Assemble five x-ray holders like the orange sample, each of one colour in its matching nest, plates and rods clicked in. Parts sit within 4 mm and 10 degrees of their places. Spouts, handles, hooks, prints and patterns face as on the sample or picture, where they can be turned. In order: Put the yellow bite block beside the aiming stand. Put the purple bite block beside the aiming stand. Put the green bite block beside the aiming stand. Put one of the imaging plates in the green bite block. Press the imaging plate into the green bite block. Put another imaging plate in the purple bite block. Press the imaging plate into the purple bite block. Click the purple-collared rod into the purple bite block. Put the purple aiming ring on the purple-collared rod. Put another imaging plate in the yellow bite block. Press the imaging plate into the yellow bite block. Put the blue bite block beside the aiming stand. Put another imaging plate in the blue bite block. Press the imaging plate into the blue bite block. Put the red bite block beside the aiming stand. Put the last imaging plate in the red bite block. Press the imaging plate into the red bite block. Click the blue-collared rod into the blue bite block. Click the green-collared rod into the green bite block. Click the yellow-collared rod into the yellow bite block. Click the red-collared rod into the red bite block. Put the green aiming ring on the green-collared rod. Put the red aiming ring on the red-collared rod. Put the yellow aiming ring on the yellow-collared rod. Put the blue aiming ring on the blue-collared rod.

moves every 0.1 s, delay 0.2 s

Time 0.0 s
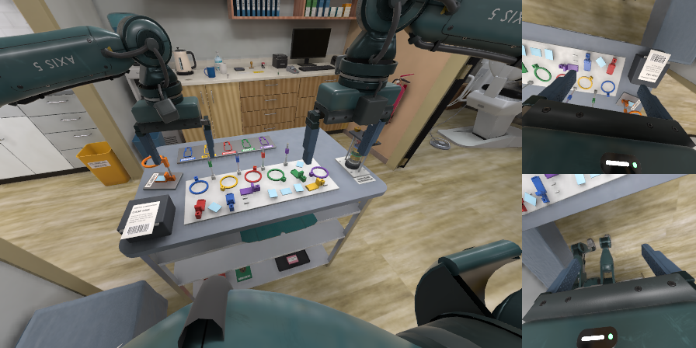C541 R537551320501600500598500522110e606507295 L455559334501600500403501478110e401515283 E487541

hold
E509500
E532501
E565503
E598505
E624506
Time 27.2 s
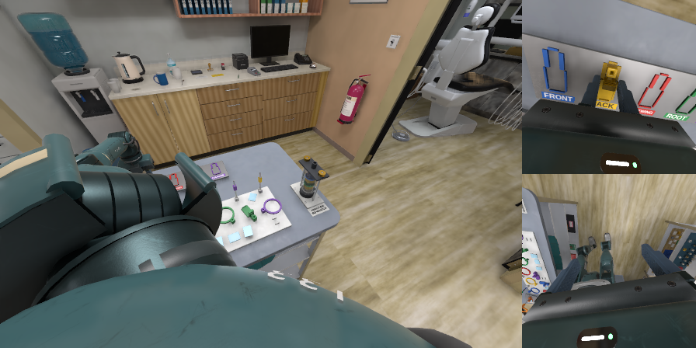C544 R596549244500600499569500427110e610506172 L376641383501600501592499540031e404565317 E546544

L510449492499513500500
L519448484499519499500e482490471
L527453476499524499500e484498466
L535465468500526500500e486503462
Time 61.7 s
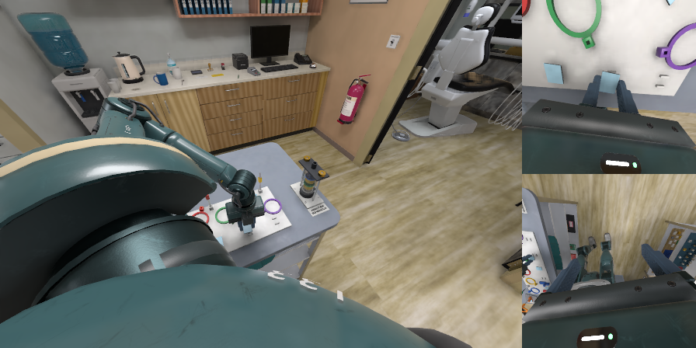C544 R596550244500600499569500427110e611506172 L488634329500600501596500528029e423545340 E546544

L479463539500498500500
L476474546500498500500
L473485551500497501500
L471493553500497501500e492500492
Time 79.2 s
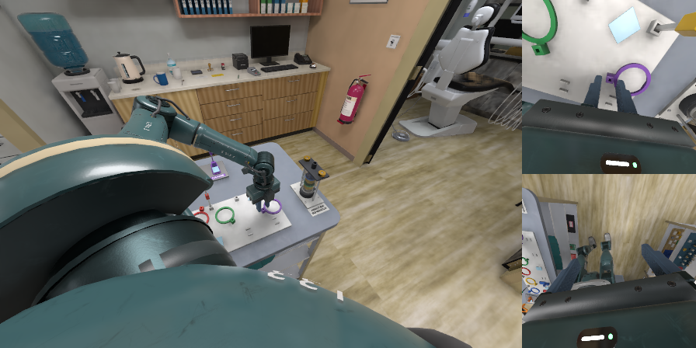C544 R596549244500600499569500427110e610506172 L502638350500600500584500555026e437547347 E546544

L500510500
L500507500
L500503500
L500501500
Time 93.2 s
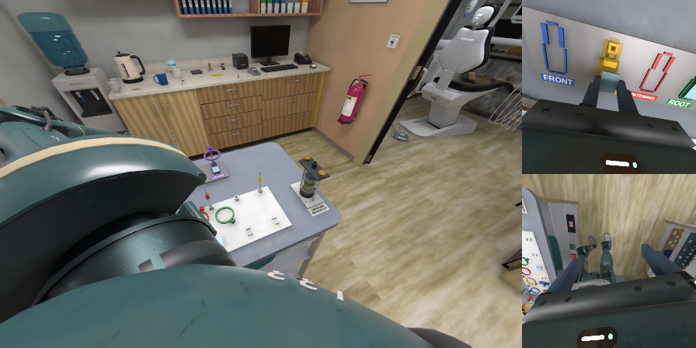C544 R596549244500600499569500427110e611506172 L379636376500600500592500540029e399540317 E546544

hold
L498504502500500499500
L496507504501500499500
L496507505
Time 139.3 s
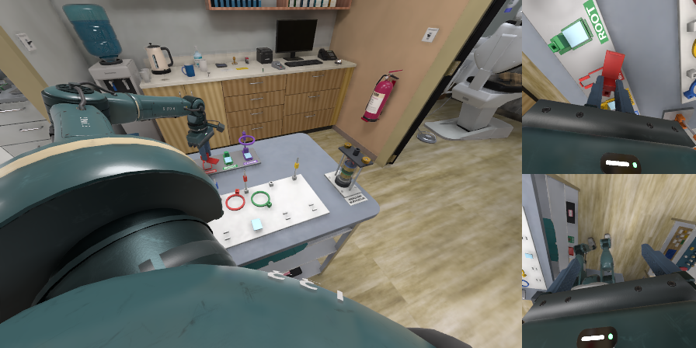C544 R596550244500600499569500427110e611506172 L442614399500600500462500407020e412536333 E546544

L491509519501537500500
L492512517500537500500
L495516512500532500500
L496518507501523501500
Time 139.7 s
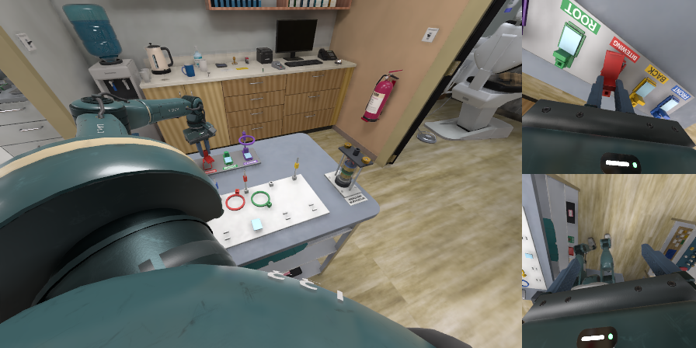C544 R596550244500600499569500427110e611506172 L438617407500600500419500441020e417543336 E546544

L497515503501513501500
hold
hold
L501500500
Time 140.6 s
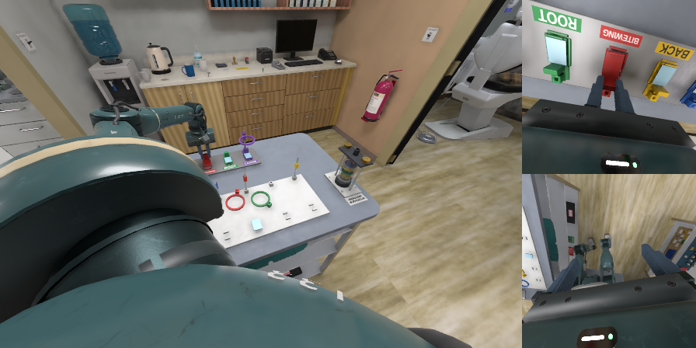C544 R596550244500600499569500427110e610506172 L436623410501600502406501467020e420548338 E546544

L500503498
L499502498
L499501499499500501500
L500502499497500502500
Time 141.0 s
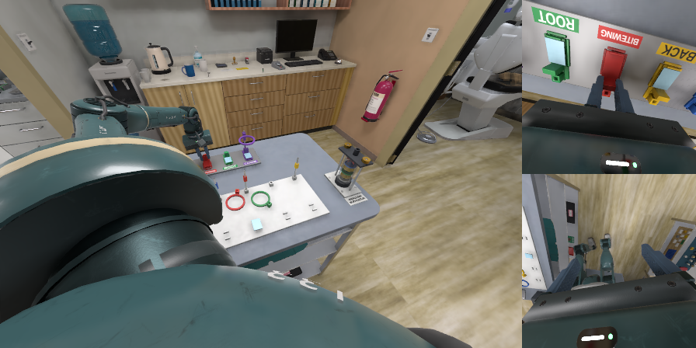C544 R596550244500600499569500427110e611506172 L435625409506599509406509468020e416543336 E546544

L501504500495500503500
L501506501494500504500
L501505501495500503500
hold
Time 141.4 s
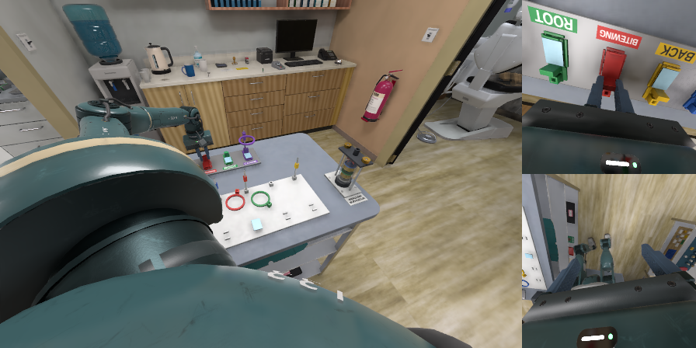C544 R596550244500600499569500427110e611506172 L435625409504600506406505467020e418546337 E546544

hold
L500500500500500500500
hold
L501500500499500500511
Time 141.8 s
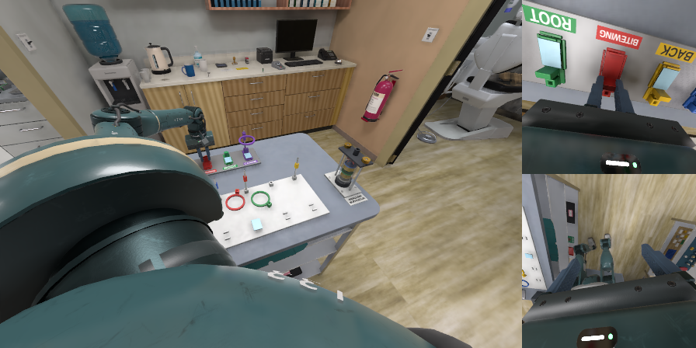C544 R596550244500600499569500427110e611506172 L435626409501600501406501467020e420549338 E546544

L501500500500500500500
hold
L499500500
hold
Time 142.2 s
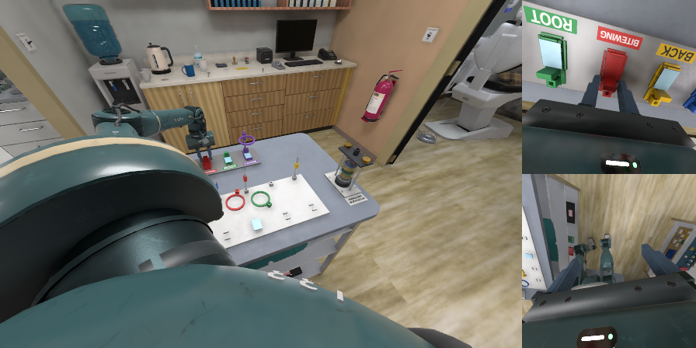C544 R596550244500600499569500427110e611506172 L436626409501600501406501467031e421549339 E546544

hold
L500489500500500500509
L502476498
L509465488
L518462476
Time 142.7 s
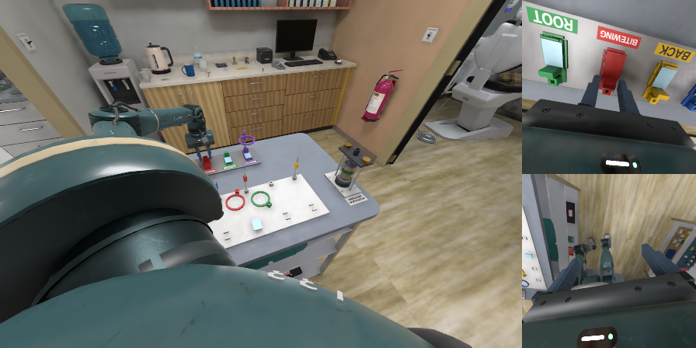C544 R596550244500600499569500427110e611506172 L436623409501600501406501467036e420548338 E546544

L526469464499501500500
L532478456
L534487452499501500500
L536491451
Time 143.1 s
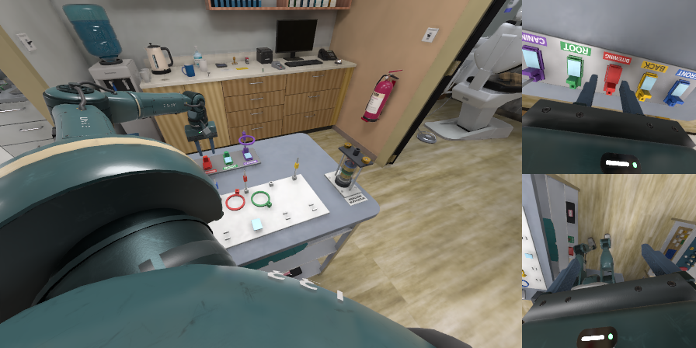C544 R596550244500600499569500427110e611506172 L444609397500600501405501468040e413536333 E546544

L537494450499501499500
L537496451499501499500
L536497452499501500500
L536496452499501500500
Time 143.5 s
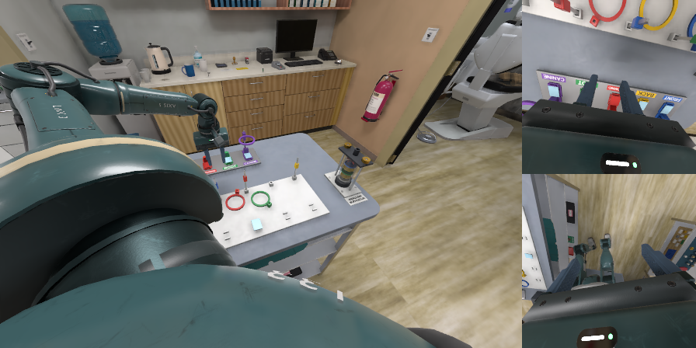C544 R596550244500600499569500427110e611506172 L460606377500600501405501469040e408527328 E546544

L537497451499502499500
L537498451
L536501452499501500500
L536506452499501500500
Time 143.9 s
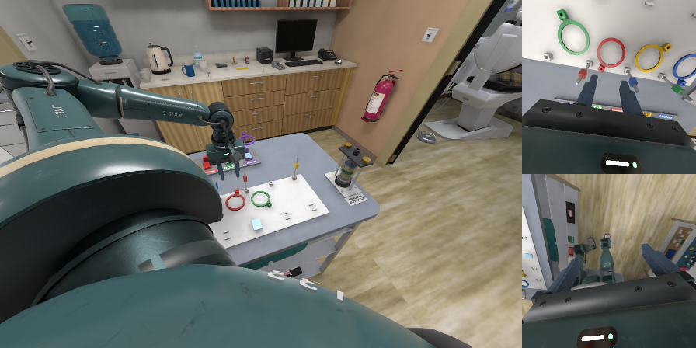C544 R596550244500600499569500427110e611506172 L475604356500600501404500471040e409527328 E546544

L534515454499501500500
L531524458499501500500
L524534467
L517539477500501500500e520536508
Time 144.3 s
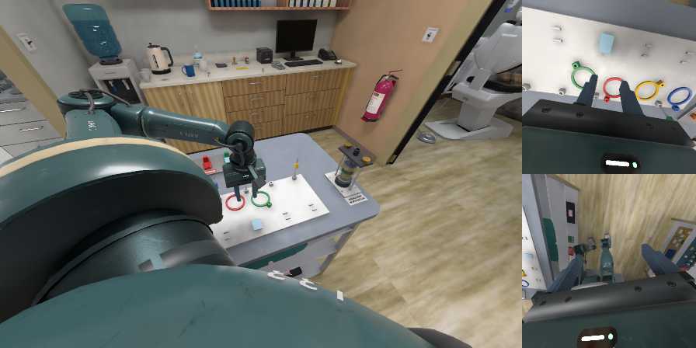C544 R596550244500600499569500427110e611506172 L490609336500600500404500473040e415540335 E546544

L508534488
L503524496
L500514499
hold
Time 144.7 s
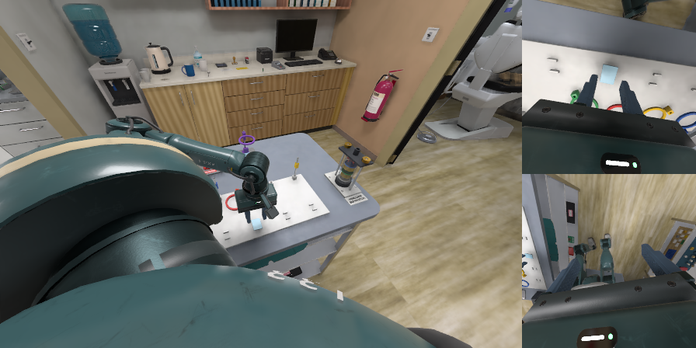C544 R596549244500600499569500427110e610506172 L496623328499600500404500473040e423555339 E546544

hold
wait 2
L501503500
L501506500
L500508500
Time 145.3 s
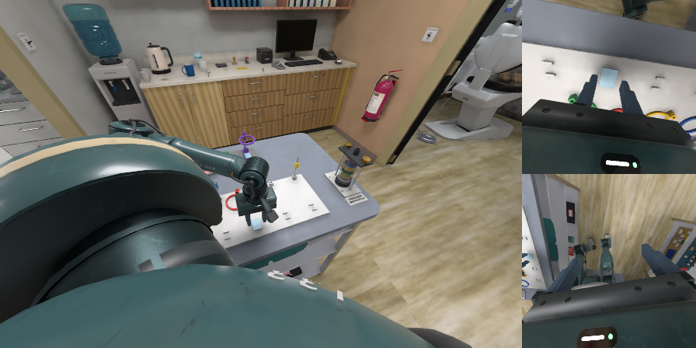C544 R596549244500600499569500427110e611506172 L496626328500600500404500473040e424557339 E546544

L500508500501499500500
L500507500
L500505500500500500500
hold
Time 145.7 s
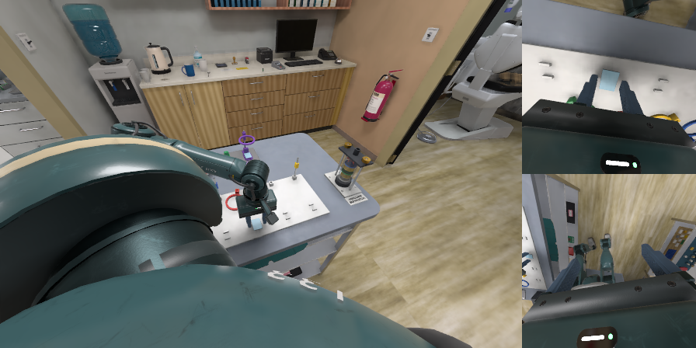C544 R596549244500600499569500427110e611506172 L496629328500600500404500473040e424558339 E546544

L500501500
L500500500500500500486
hold
hold
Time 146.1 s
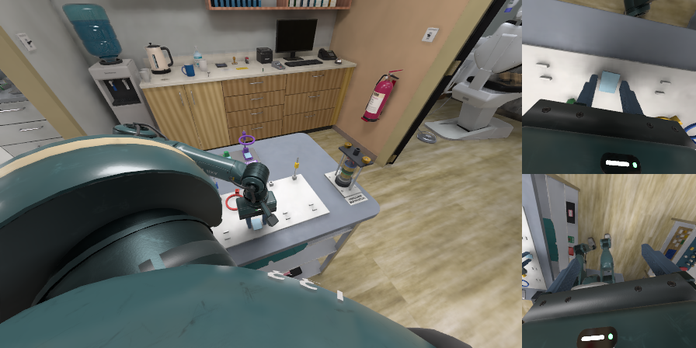C544 R596549244500600499569500427110e611506172 L496630328500600500404500473040e424559338 E546544

hold
hold
L500500500500500500496
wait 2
L500490500
L499478501
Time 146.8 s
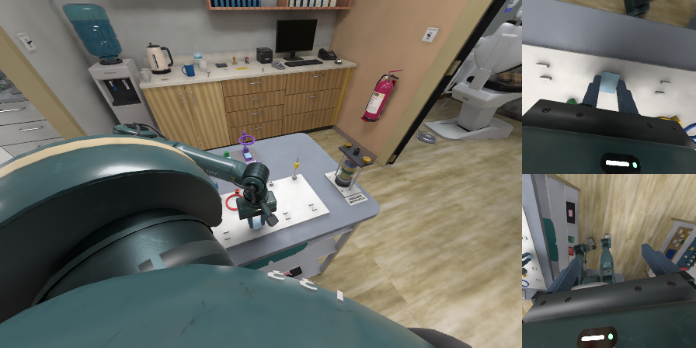C544 R596549244500600499569500427110e611506172 L496630328500600500404500473029e424559338 E546544

L496462506
L491451512500499500500
L482451523
L474460533499499500500
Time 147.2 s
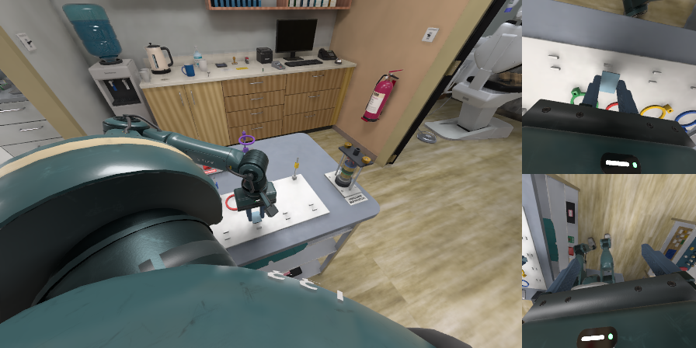C544 R596549244500600499569500427110e610506172 L495618329500600501404500473029e422554339 E546544

L467475543499498500500
L463489548
L460501550500499500500
L460509550501499500500
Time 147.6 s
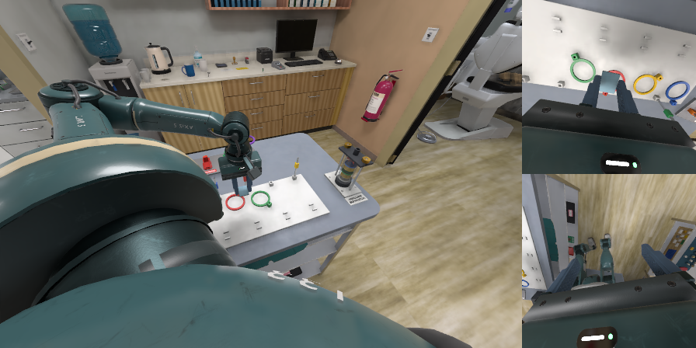C544 R596549244500600499569500427110e611506172 L483603344500600500404500471029e412535333 E546544

L461513550501499501500
L462514548500499501500
L462515548500499500500
L461516549501499500500
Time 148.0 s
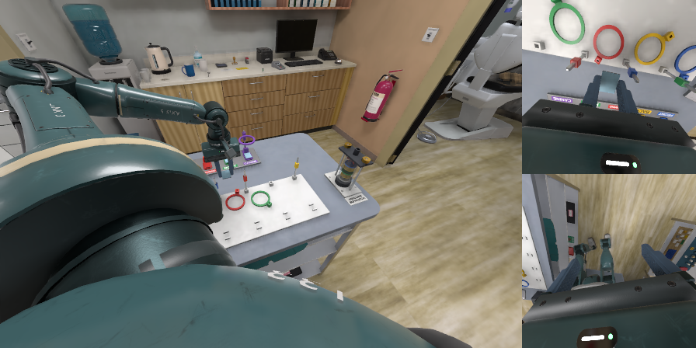C544 R596549244500600499569500427110e611506172 L465607368500600499405500469029e408526328 E546544

L461517549501499501500
L462518547500499501500
L465521544500499501500
L469523540
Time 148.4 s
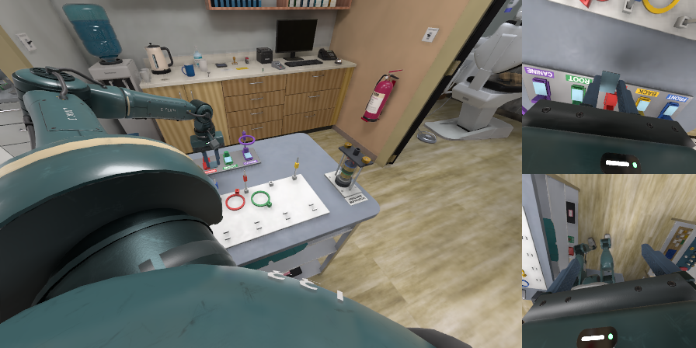C544 R596549244500600499569500427110e611506172 L450613386500600499405500468029e410529330 E546544

L480522526
L490520514
L497512505
L500504501
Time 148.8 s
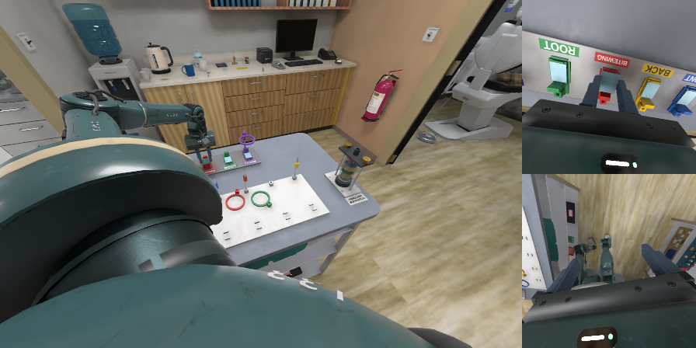C544 R596549244500600499569500427110e611506172 L439622400500600499406500467029e414540335 E546544

hold
hold
L500503503
L499506505501500499500
L499507505
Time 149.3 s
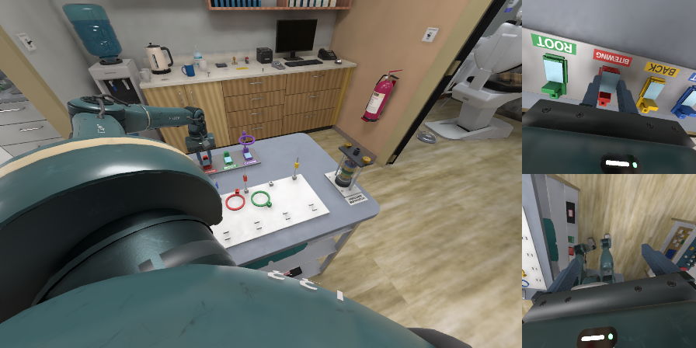C544 R596549244500600499569500427110e611506172 L438624401500600500406499467029e415543336 E546544

L499506504
L500504502
L500503501
L500503500
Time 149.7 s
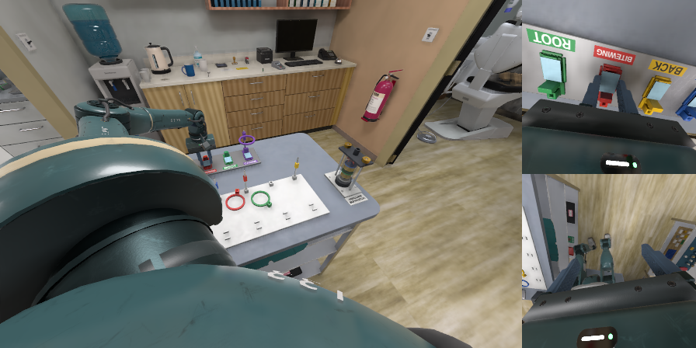C544 R596549244500600499569500427110e611506172 L438627403500600500406501467029e417545336 E546544

L500504500
hold
hold
L500500500
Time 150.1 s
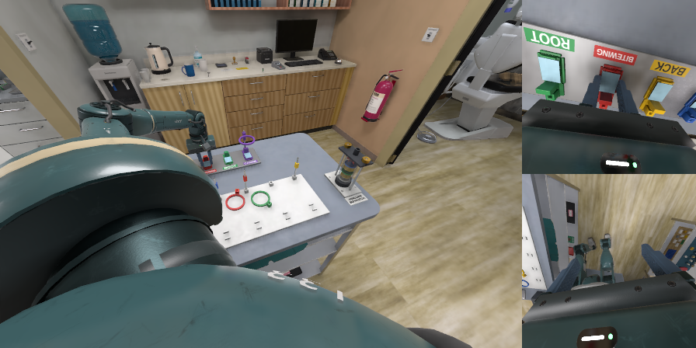C544 R596549244500600499569500427110e611506172 L438628403500600500406501467029e417546337 E546544

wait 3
L500500500500500500510
L500500500500500500506
hold
hold
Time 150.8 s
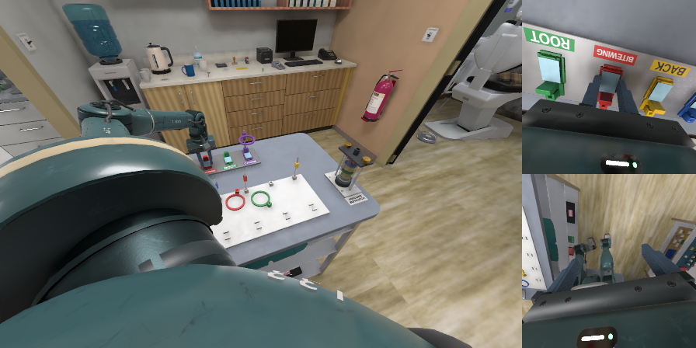C544 R596549244500600499569500427110e611506172 L438628403500600500406501467034e417546337 E546544

hold
L500498500
L500496499
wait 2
L499500500500500500483
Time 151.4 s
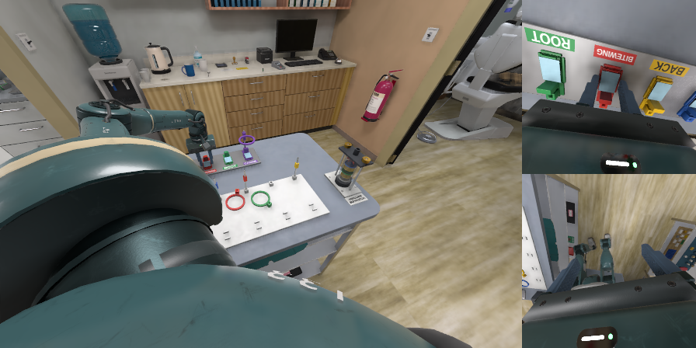C544 R596549244500600499569500427110e611506172 L438627403500600500406501467035e417545336 E546544

hold
hold
hold
hold
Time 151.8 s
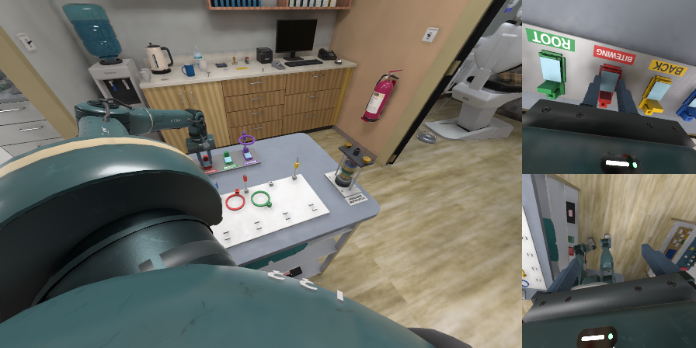C544 R596549244500600499569500427110e611506172 L438627403500600500406501467024e417545336 E546544

L501504500
L501508499499500500500
L501512497
L501516496498501501500
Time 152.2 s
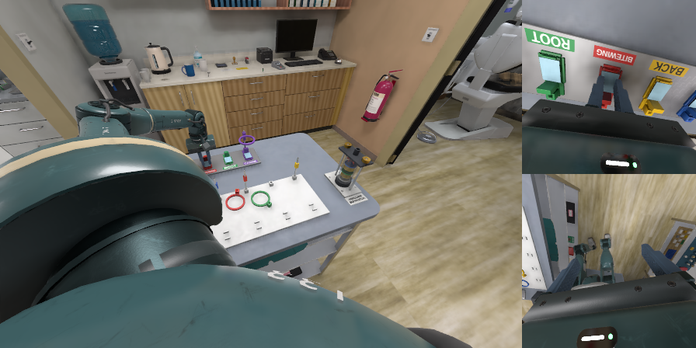C544 R596549244500600499569500427110e611506172 L438628403500600500406501467018e417545336 E546544

L502520495
L502524493
L502526493496501500500
hold
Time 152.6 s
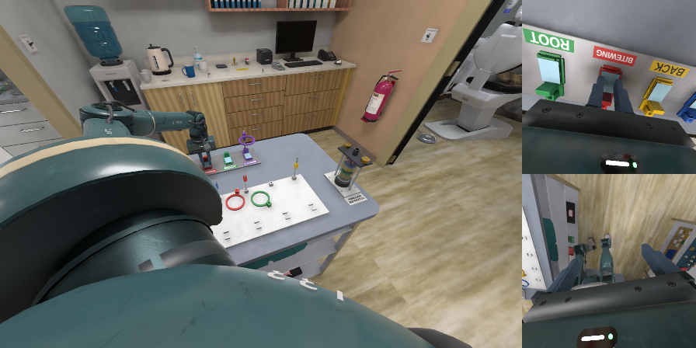C543 R596550244500600500569500427110e610506173 L437628404500600501406500467018e417546338 E546544

hold
hold
L501513497498501500500
L500500500499500500514
L500487499499497500500
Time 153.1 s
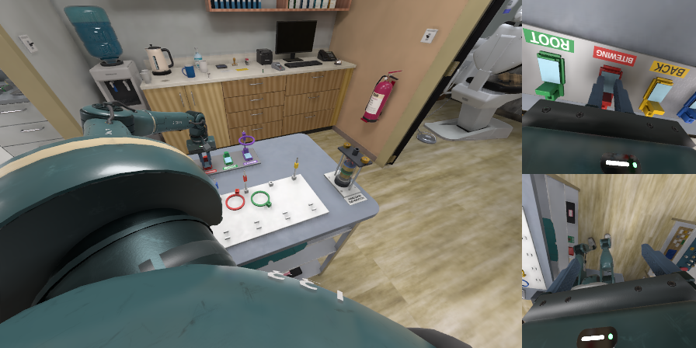C543 R596550244500600500569500427110e610506173 L437628404500600501406500467018e417547338 E546544

L502474496500493500500
L506462487500482500500
L511460477500470500500
L514463470500464500500
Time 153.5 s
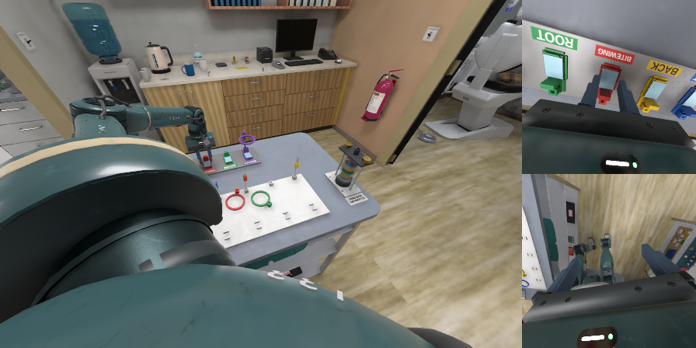C544 R596549244500600499569500427110e611506172 L438622402500600500407500463032e415542335 E546544

L516468464499462500500
L518472461499462500500
L520475460499462500500
L520478459500462499500
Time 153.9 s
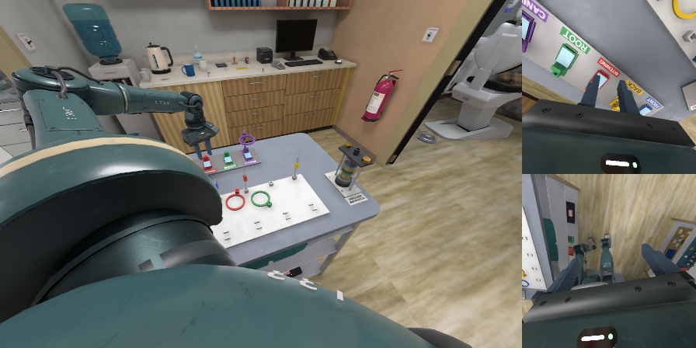C544 R596549244500600499569500427110e611506172 L444607390500600501435500424032e409527329 E546544

L520481458500463499500e493476481
L521485456499463500500
L521493457499463500500
L518511463499468500500
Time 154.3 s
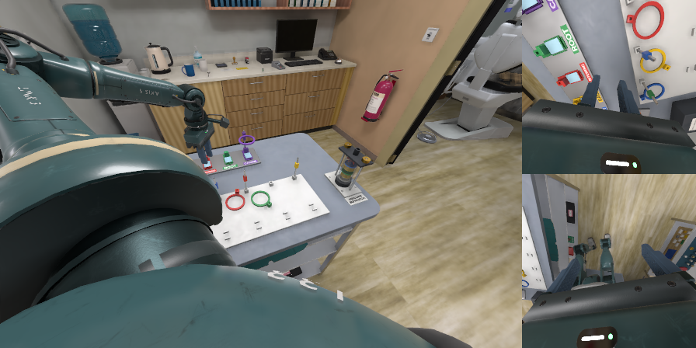C544 R596549244500600499569500427110e610506172 L452597373500600501486501401032e406514321 E546544

L513527473499477500500
L507532485499488500500
L502526495
L500514499
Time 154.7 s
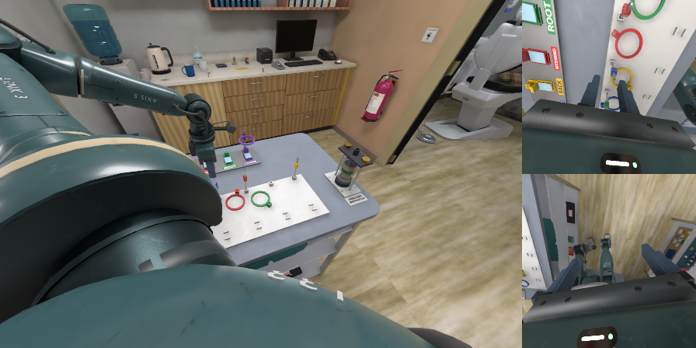C544 R596550244500600499569500427110e610506172 L459601357500600500530500405032e406511319 E546544

hold
hold
hold
L500506500
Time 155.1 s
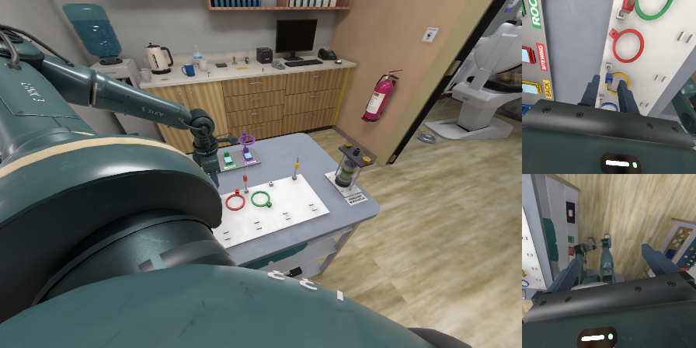C544 R596550244500600499569500427110e611506172 L460608356500600500533500406032e407513322 E546544

L500512500501500499500
L499515500
L499514500
L500511499
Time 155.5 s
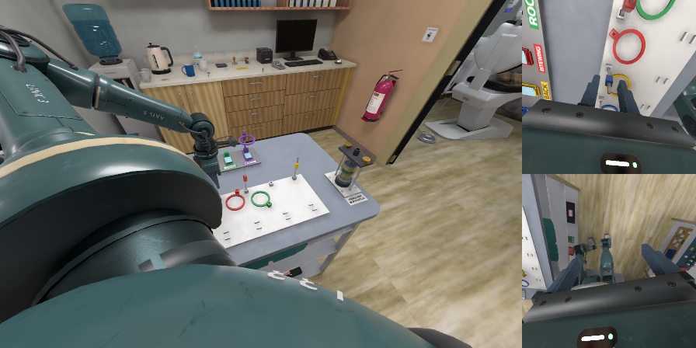C544 R596550244500600499569500427110e611506172 L460611356500600501533500406032e407514322 E546544

L500508500
L500505500
hold
hold
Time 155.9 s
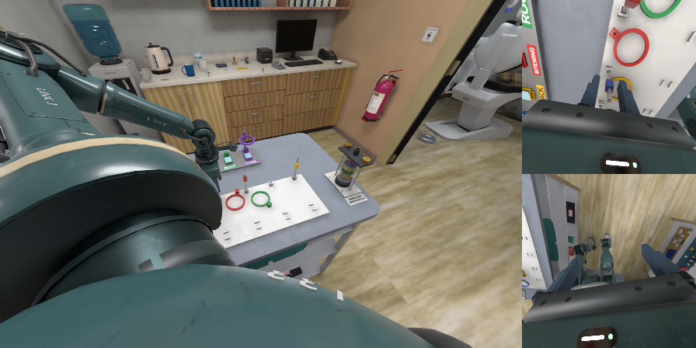C544 R596550244500600499569500427110e611506172 L460616356501600501533500406032e408516324 E546544

L500500500500500500467
hold
hold
hold
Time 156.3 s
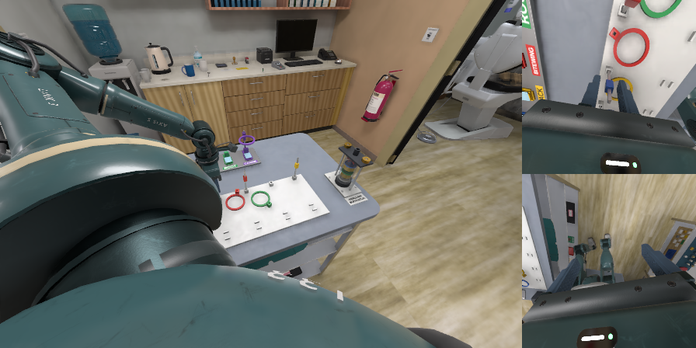C544 R596550244500600499569500427110e611506172 L460616356501600501533500406026e408517324 E546544

hold
hold
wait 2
L500490500
L498480502
